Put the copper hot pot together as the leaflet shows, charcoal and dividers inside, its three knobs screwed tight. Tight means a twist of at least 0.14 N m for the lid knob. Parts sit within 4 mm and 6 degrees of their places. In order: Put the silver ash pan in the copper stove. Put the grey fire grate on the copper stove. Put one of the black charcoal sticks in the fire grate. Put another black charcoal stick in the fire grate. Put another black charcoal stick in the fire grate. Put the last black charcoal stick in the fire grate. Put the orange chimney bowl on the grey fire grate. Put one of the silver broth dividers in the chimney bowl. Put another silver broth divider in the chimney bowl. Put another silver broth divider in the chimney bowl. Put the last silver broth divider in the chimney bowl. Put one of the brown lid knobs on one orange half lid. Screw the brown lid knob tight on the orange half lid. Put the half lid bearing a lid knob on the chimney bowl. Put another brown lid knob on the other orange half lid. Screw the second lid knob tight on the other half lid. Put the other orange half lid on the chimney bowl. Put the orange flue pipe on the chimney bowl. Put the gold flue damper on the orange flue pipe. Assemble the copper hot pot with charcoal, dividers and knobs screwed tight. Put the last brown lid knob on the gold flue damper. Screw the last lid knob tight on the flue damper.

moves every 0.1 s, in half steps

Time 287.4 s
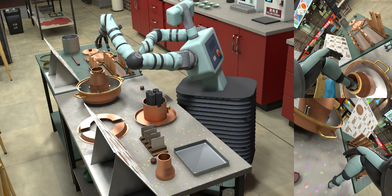C526 R464713783500600500405500533081t513489603i518589604m504590605e506672848 L425657748500600501564500423081t513511603i518411604m503410606e473655680

hold
hold
hold
hold
hold
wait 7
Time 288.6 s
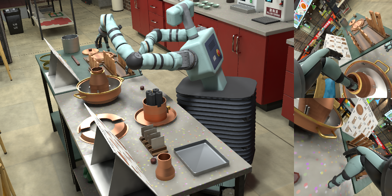C526 R464713783500600500405500533081t513489603i518589604m504590605e506672848 L425657748501600501564500423081t513511603i518411604m503410606e473655680

B495505500
B484514501
B476522501
B474525501
B479520501
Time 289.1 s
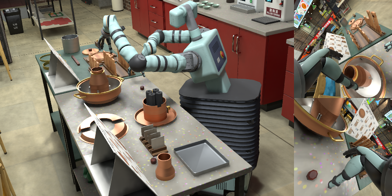C526 R469713771500600500405500532081t513489603i518589604m504590605e511671836 L431657736500600501564501424081t513511603i518411604m503410606e479655668

B490509500
hold
hold
hold
hold
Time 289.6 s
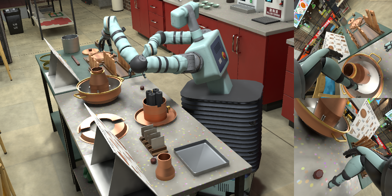C526 R469714770500600499405501532081t513489603i518589604m504590605e512672834 L431658735501600500564499423081t513511603i518411604m503410606e480655666

hold
hold
hold
hold
hold
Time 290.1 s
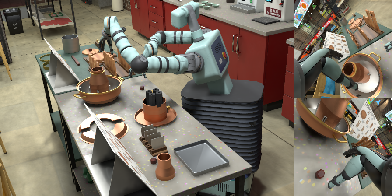C526 R470713769500600500405500532081t513489603i518589604m504590605e512672833 L431657734501600500564500424081t513511603i518411604m503410606e480655666

hold
hold
hold
B503497500
B511488499
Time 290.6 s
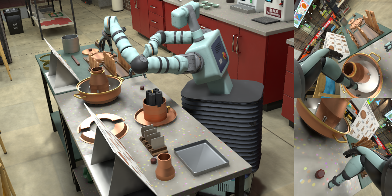C526 R470713769500600500405500532081t513489603i518589604m504590605e512672834 L431657734500600501564500424081t513511603i518411604m503410606e480655667

B521479499
B525475499
B521479499
B511489500
hold
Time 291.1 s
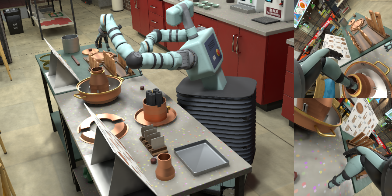C526 R464714785501600499405501533081t513489603i518589604m504590605e507672847 L425658751501600499564499423081t513511603i518411604m503410606e474655680

hold
hold
hold
hold
hold
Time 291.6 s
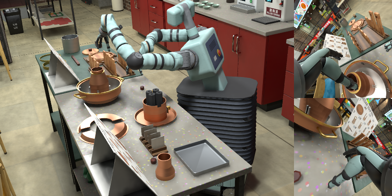C526 R464713783500600500405500533081t513489603i518589604m504590605e507672847 L426657748501600500564500423081t513511603i518411604m503410606e474655680

hold
hold
hold
hold
hold
